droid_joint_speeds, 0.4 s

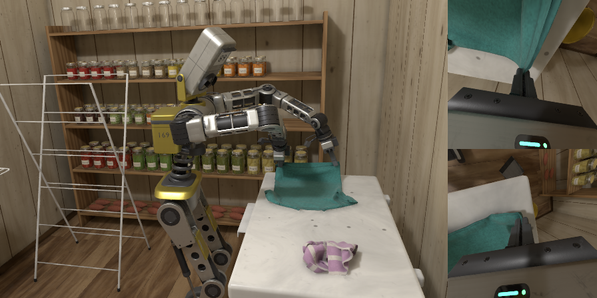R joints 99 -2 -117 88 -79 32 90, 395 172 925, 4 53 -85, 7 85 53, 2. L joints 99 21 -122 64 -84 51 -141, 639 162 934, 37 -3 -93, 9 100 0, 2. Torso joints 438. Base. Camera 388 -1528 1535, -14 94 -30, 99 13 -4

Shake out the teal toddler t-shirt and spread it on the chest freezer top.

[-0.15, -0.09, -0.03, -0.16, -0.06, -0.12, -0.03, 1.00, -0.08, 0.06, -0.01, -0.04, -0.02, -0.08, -0.08, 0.99, 0.000, 0.000, 0.000, 0.000]
